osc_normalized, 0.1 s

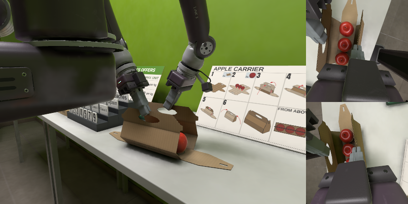R 452 -82 137, -3 49 -87, 100 3 -2, 2. L 349 -64 134, 4 -50 -86, -100 -3 -2, 1. Base. Camera -85 -436 277, 77 61 -20, 62 -79 -1

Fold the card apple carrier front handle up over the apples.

[-0.043, -0.002, -0.017, -0.004, 0.071, 0.000, 0.94, 0.046, 0.000, -0.015, 0.013, -0.050, 0.000, 0.99, 0.000, 0.000, 0.000]
